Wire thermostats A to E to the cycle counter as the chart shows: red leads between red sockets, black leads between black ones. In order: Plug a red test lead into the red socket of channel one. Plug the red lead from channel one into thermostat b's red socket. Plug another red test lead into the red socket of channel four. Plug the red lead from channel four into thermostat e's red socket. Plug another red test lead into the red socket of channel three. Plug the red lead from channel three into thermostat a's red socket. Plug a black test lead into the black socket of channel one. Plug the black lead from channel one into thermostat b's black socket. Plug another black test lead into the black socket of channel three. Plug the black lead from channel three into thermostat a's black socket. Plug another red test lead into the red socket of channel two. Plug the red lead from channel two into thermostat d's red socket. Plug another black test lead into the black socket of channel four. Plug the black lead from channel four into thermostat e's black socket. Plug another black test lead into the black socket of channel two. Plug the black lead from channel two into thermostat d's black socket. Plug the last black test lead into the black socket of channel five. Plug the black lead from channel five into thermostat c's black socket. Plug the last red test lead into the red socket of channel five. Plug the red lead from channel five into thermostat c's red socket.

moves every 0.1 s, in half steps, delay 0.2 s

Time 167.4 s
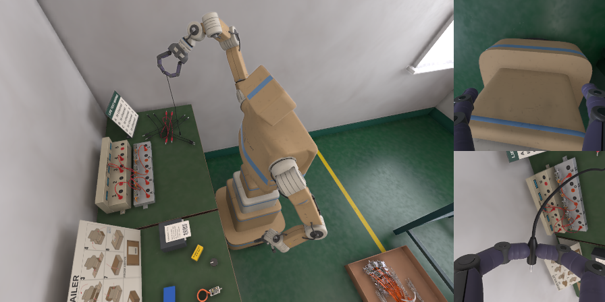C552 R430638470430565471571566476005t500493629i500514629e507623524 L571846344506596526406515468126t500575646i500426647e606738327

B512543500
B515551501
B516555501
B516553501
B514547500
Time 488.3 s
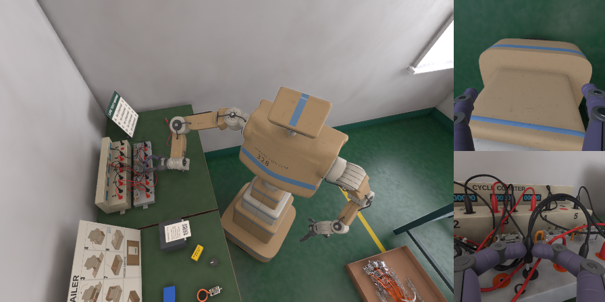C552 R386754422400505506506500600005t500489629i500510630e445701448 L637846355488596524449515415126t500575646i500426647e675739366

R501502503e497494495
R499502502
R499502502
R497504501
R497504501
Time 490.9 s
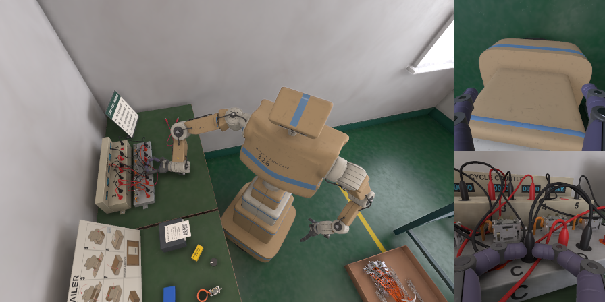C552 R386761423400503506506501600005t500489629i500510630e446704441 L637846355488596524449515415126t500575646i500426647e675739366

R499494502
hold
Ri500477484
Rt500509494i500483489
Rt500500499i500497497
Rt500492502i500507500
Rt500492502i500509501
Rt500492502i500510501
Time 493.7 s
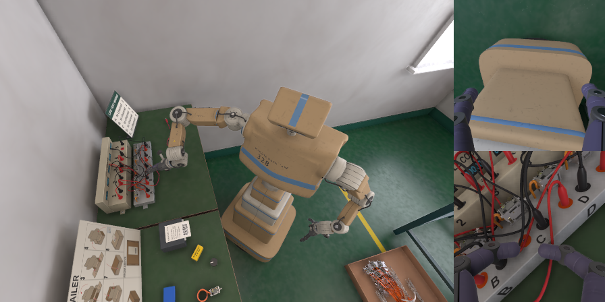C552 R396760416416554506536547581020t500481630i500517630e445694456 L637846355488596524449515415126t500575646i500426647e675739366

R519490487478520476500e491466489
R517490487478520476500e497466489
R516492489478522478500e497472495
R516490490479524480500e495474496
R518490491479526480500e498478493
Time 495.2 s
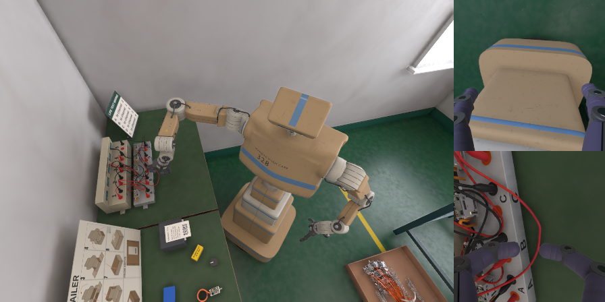C552 R409756407459591506591541501021t500481630i500519630e443677451 L637846355488596524449515415126t500575646i500426647e675739366

R513494492486534491500e501480490
R513494492486534491500
R513494494488536492500
R513494494490536492500
R513492492490536492500
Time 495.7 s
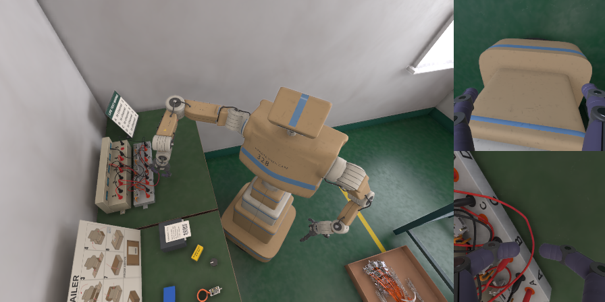C552 R412755404469595505589531466021t500481630i500519630e443671449 L637846355488596524449515415126t500575646i500426647e675739366

R513494494489536494500e501492492
R511494493489536494500e501486490
R511494493489536494500
R513494494491536495500
R513496494493536496500
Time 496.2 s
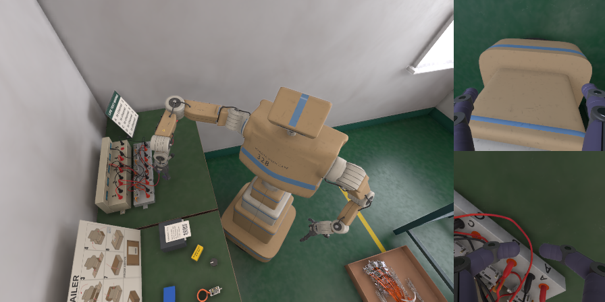C552 R415754402477597505573521435021t500481630i500519630e443670447 L637846355488596524449515415126t500575646i500426647e675739366

R510496495493536496500
R510496495491538495500e501494492
R512496496493538496500e501490490
R511494493493538496500e501492490
R511496493493538496500e501496492
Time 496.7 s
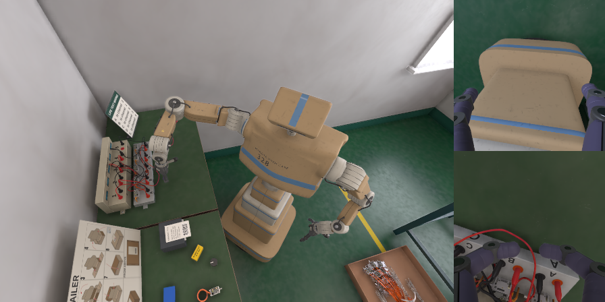C552 R418754400483598505547513413021t500481630i500519630e443669445 L637846355488596524449515415126t500575646i500426647e675739366

R510496495495536496500
R510496495494538498500
R510498495494538498500e501492490
R510498495495536496500e502490488
R510496495496536499500
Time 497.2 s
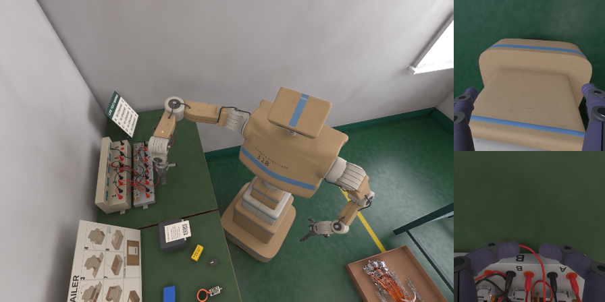C552 R421754399487599505513507401021t500481630i500519630e444668443 L637846355488596524449515415126t500575646i500426647e675739366

R510498495496538499500
R510498495496538499500
R510498495496538499500
R508500496496538499500
R508500496496538499500
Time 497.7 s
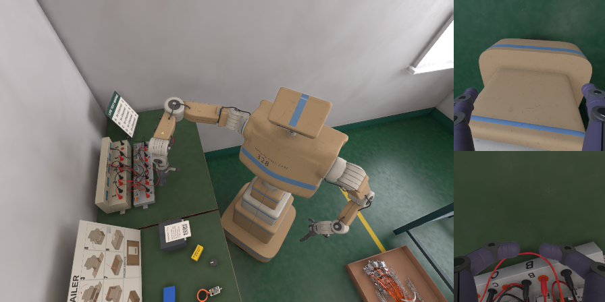C552 R423754397491599505479503402021t500481630i500519630e444667441 L637846355488596524449515415126t500575646i500426647e675739366

R510500495496538499500e501494490
R510500495496538499500e503488492
R509500497498536499500
R508502496498538499500
R508502496498538499500
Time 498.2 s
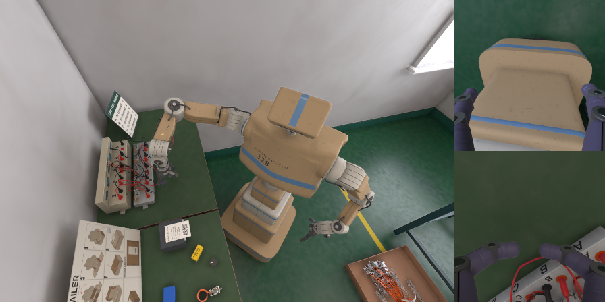C552 R425755395494600505445501416021t500481630i500519630e444667439 L637846355488596524449515415126t500575646i500426647e675739366

R508504496498538499500
R509506497498536499500
R508506496497534501500
R505508497497530501500
R504508499498522499500
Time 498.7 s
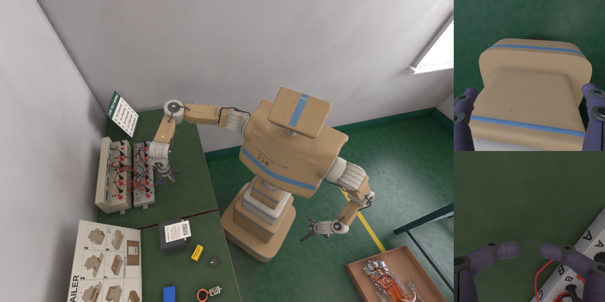C552 R427757394496600505420500441021t500481630i500519630e443669438 L637846355488596524449515415126t500575646i500426647e675739366

R504508499499514497500
R502504501500508500500
hold
R502496501500500500500
hold
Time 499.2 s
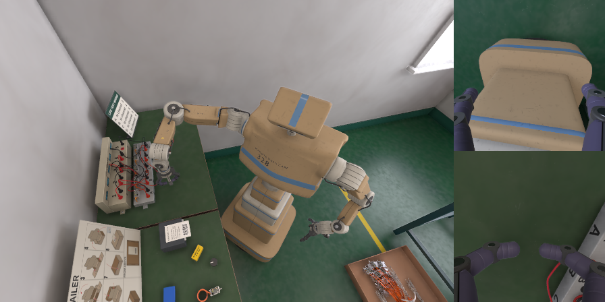C552 R427759394497600505411500454021t500481630i500519630e443671437 L637846355488596524449515415126t500575646i500426647e675739366

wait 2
B501497494
B502492483
B503485470
B504479459
B505474448
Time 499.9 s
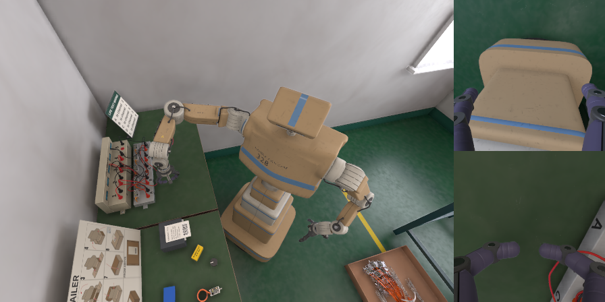C552 R426759397497600505410500456021t500481630i500519630e442671441 L635846354489596524447515417126t500575646i500426647e673739364

B506470439
B506467433
B507464426
B507463424
B507462422
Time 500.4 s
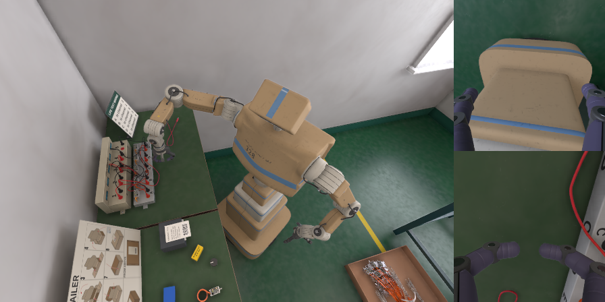C552 R414759434499600505403500475021t500481630i500519630e439671474 L610846350494596526431515429126t500575646i500426647e649739353

B506463425
B506464428
B506466433
R502498501 B506471441
B505476450
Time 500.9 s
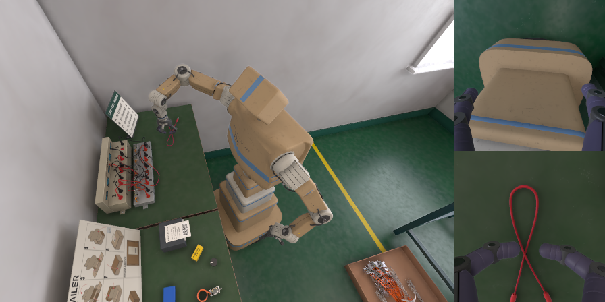C552 R411759490500600505400500503021t500481630i500519630e446671520 L575846353502596527414515451126t500575646i500426647e614739344

B504481460
B503487473
B502492484
hold
hold
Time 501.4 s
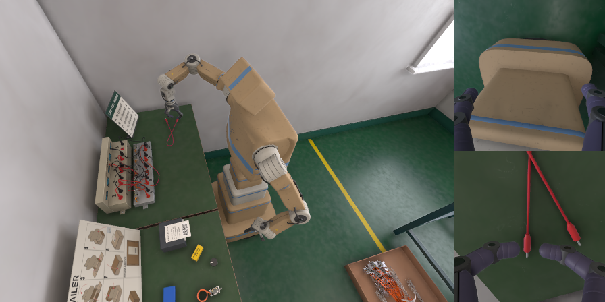C552 R417759523501600505402500520021t500481630i500519630e457671546 L555845360506596526407515467126t500575646i500426647e591739344

hold
hold
hold
R504514506500498500500
R505530510500494500500
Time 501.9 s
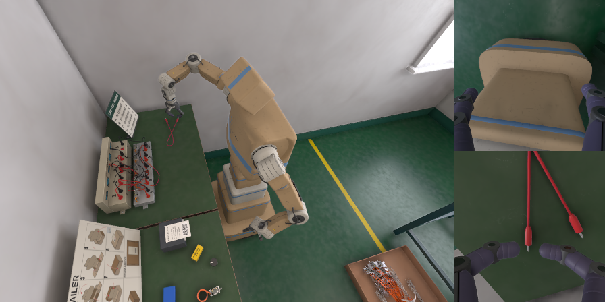C552 R417759524501600505402500521021t500481630i500519630e457671548 L554846360506596526406515468126t500575646i500426647e590739344

R505536510
R504536506
R503534503
R502526501
R503518499499498502500
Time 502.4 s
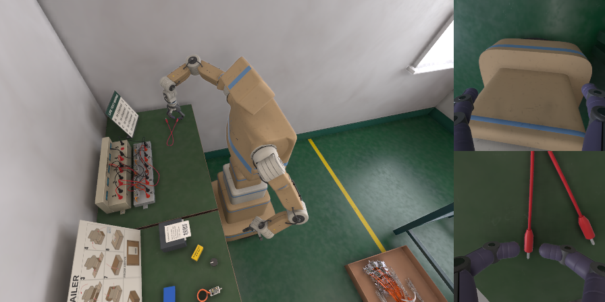C552 R418767526501600505402500519021t500481630i500519630e457674548 L554846360506596526406515468126t500575646i500426647e590739344

R503510499
R502504501
hold
Ri500500501
hold
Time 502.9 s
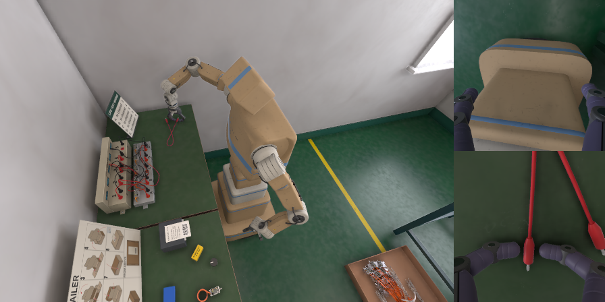C552 R418772526501600505402500518021t500481629i500519630e457677548 L554846360506596526406515468126t500575646i500426647e590739344

R502502501t500504501i500496501
R502504501
Ri500496501
Rt500503501i500495501
R502506501
Rt500503500i500495500
Rt500498500i500495500
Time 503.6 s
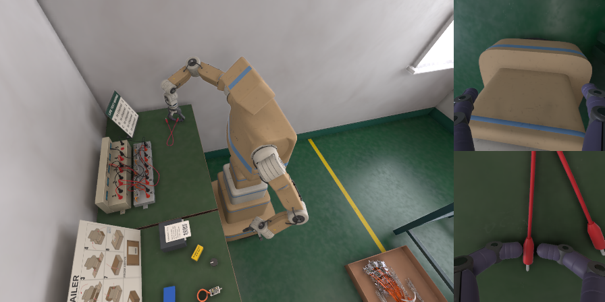C552 R418772526500600505402500518015t500484630i500516630e457677548 L554846360506596526406515468126t500575646i500426647e590739344

hold
R504504501i500496501
R506494500i500496501
R506480500501496498500
R504450495502486501500i500495500
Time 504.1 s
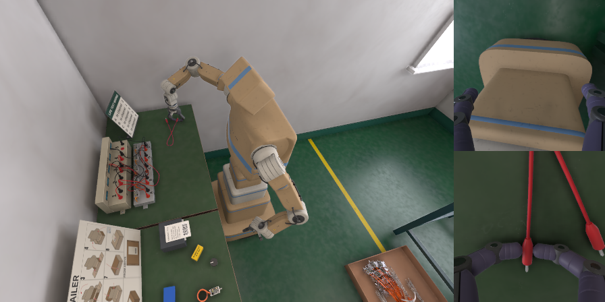C552 R417772526500600505402499518011t500484629i500511630e457677548 L554846360506596526406515468126t500575646i500426647e590739344

R503424491502476501500t500501501i500497500
R504424487504472501500t500504499i500497498e504456495
R502440486504474499500t500506500i500497500e498458487
R503466492t500506500
R501488498501496498500t500505501
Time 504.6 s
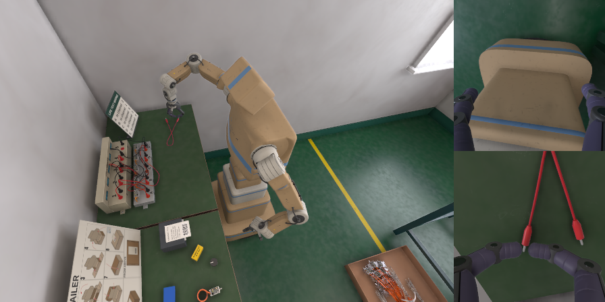C552 R418759525499600506400499503005t500484630i500506630e458670549 L554846360506596526406515468126t500575646i500426647e590739344

R502498501t500504500
Rt500505500
Rt500503500
Rt500502499i500496498
Rt500501498
R502498501
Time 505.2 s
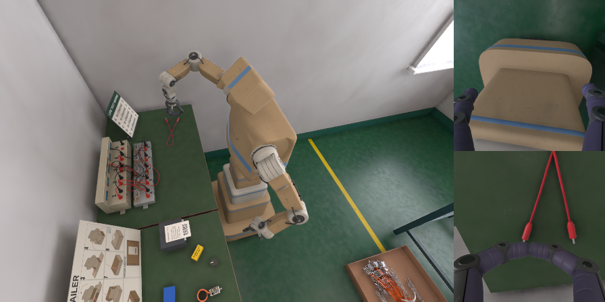C552 R418755524499600508400500496000t500492630i500505631e458667548 L554846360506596526406515468126t500575646i500426647e590739344

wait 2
R503522505499510502500
R501548509497520501500
R501560511497524501500i500497498
R501556509497522501500
R502544507497518501500
R503528505497512501500t500501499
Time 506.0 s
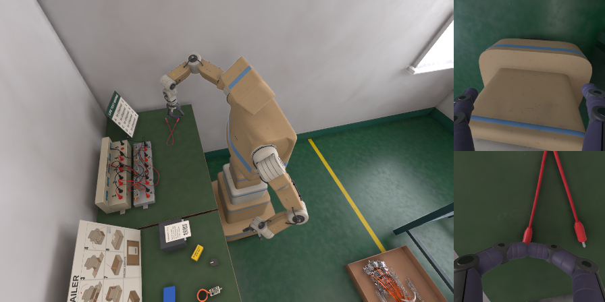C552 R418764525500600507400500508000t500491630i500504631e457672548 L554846360506596526406515468126t500575646i500426647e590739344

R503518503498506499500t500503499i500494497
Rt500509496i500485492
Rt500514493i500478486
Ri500478486
R506512502
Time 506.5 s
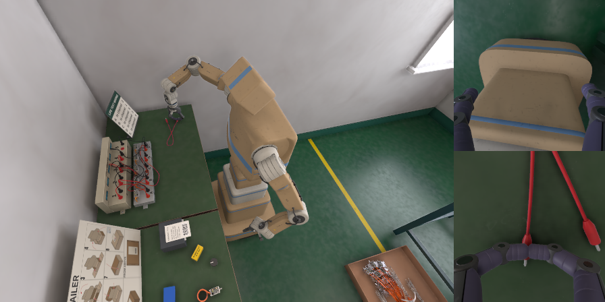C552 R417770526500600505402499518000t500493627i500504628e457676548 L554846360506596526406515468126t500575646i500426647e590739344

Rt500507497i500486492
Rt500496501i500501499
Rt500488505i500513503
Rt500488505i500514504
Rt500488506i500516505
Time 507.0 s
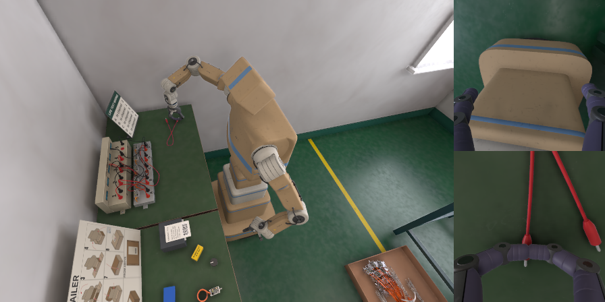C552 R417770526500600505402500518000t500493626i500504627e457676548 L554846360506596526406515468126t500575646i500426647e590739344

Rt500489507i500508502
Rt500489508i500502501
Rt500490508
Rt500497503i500499500
Rt500501501
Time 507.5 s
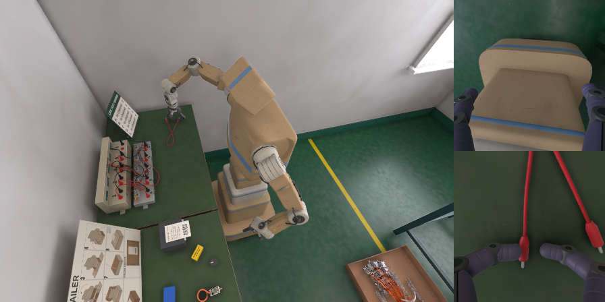C552 R418771526501600505402500518023t500481629i500520631e457676548 L554846360506596526406515468126t500575646i500426647e590739344

hold
R502496501t500502501
R502484501t500502500
R502470501t500502500
R503468499t500501499
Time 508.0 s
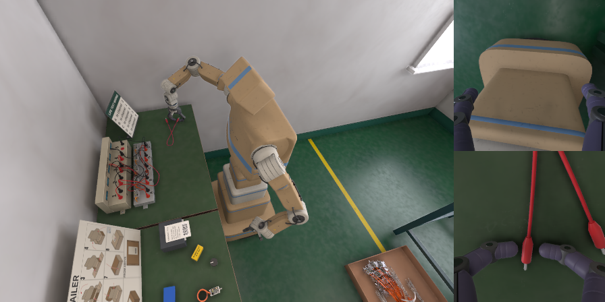C552 R418771526501600505402500518023t500479631i500519631e457676548 L554846360506596526406515468126t500575646i500426647e590739344

R503474499e502484501
Re499490497
hold
hold
R502496501
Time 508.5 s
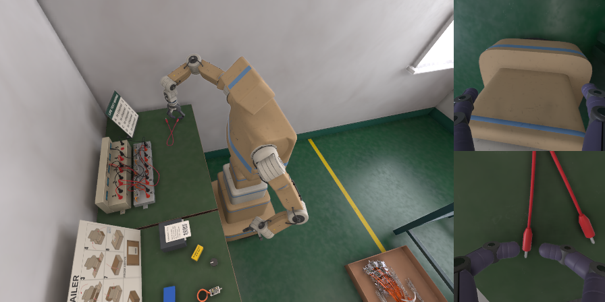C552 R418765526501600505402500518021t500481630i500519631e458673549 L554845360506596526406515468126t500575646i500426647e590739344

R502498501
R504508499500506500500
R506520500502510501500
R504522499502508501500
R504520499500504500500
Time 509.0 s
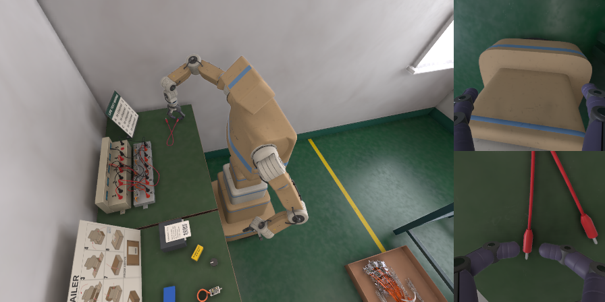C552 R418767526501600505402500521021t500481630i500519631e458674549 L554846360506596526406515468126t500575646i500426647e590739344

R503514499
R502508501
R502502501
R502502501
hold
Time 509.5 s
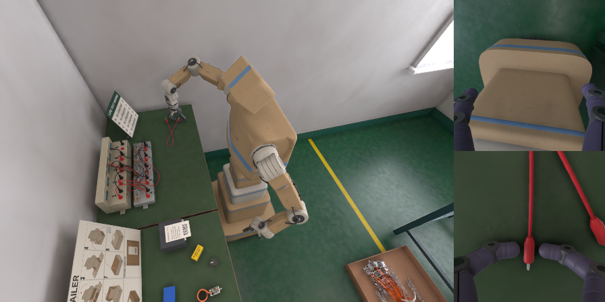C552 R418771526501600505403500523021t500481630i500518630e457676548 L554846360506596526406515468126t500575646i500426647e590738344

hold
Rt500504500i500495500
R502502501
hold
R502502501t500503501i500496501
Ri500496501
Rt500498501i500496501
Ri500495500
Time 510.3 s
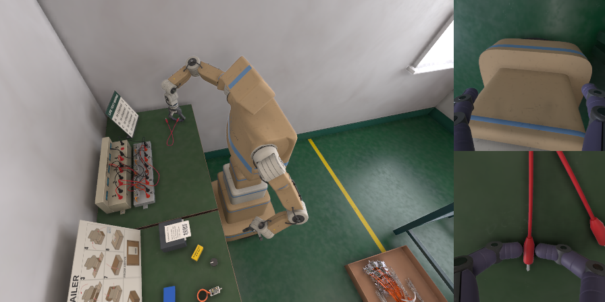C552 R418772526501600505403500523013t500485630i500514630e457676548 L554846360506596526406515468126t500575646i500426647e589739344

Ri500495500
hold
Rt500500501i500500501
Rt500502500i500498499
Rt500504498i500495497
Rt500505498i500492496
Ri500493497
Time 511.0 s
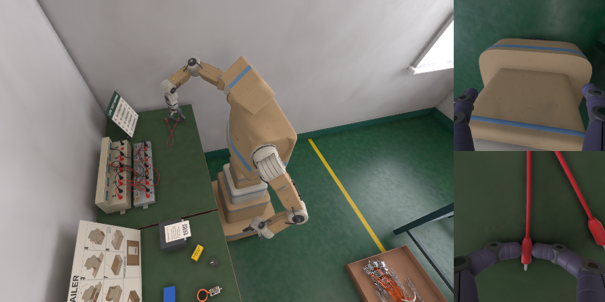C552 R418772526501600505403500523010t500484629i500510630e457676548 L554846360506596526406515468126t500575646i500426647e590739344

hold
Rt500505499
Ri500493497
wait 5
R502496501
R502492501
R502482501500498500500
R503470499500494500500
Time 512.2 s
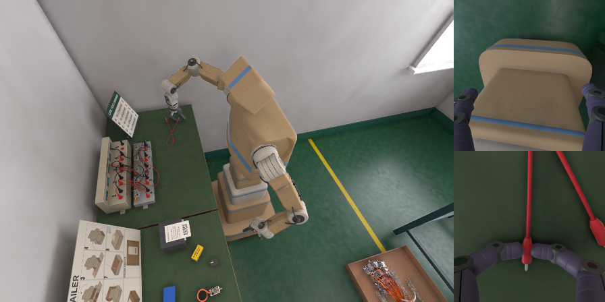C552 R418771526501600505403500523007t500486629i500509630e457676548 L554846360506596526406515468126t500575646i500426647e589739344

R502448494502484501500
R503432491504476501500e505460497
R502434486506474500500e501462492
R502446488507476498500e494474485
R503468492504486499500e497482491
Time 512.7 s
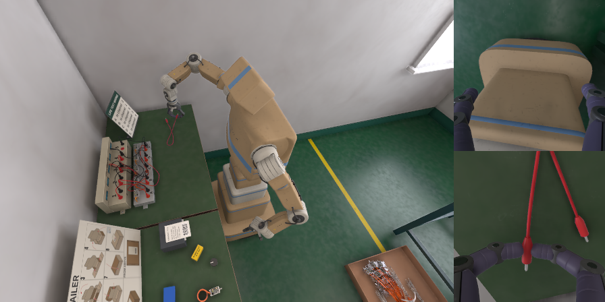C552 R418760525499600507401499510007t500486629i500509630e458671549 L554846360506596526407515468126t500575646i500426647e590739344

hold
hold
hold
R502480494503492499500t500506497i500490495
R502462488505482497500t500511494i500483490e493466477
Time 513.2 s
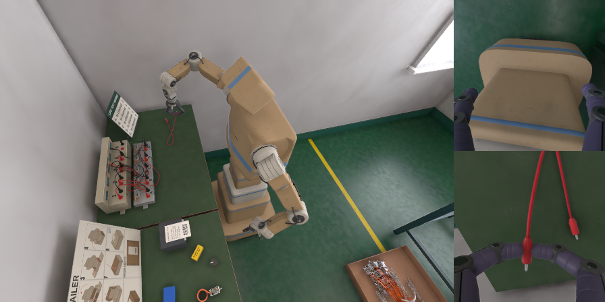C552 R418755524499600510400499501007t500486629i500509630e458667548 L554846360506596526406515468126t500575646i500426647e590739344

R502442482509474497500t500514490i500478484e493442464
R503430478513468494500e494438456
R502424473511464493500t500515490i500478484e495438450
R502422473511464493500t500515492e504430444
R502422475511464493500e508430444
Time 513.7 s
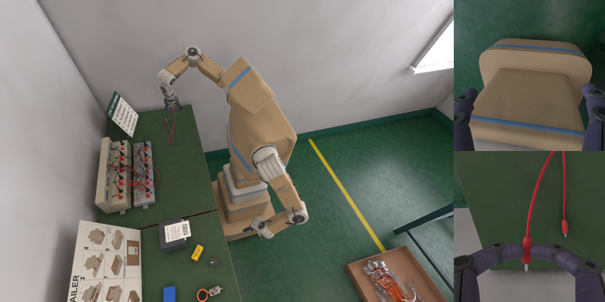C552 R419742520500599517402503480004t500487628i500508630e457657541 L554846360506596526406515468126t500575646i500426647e590739344

R502422475509464490500e513434441
R502422475507464492500e518440445
R504424476506464494500e520448452
R504424476504464493500e523454457
R501424477502462494500e530452455
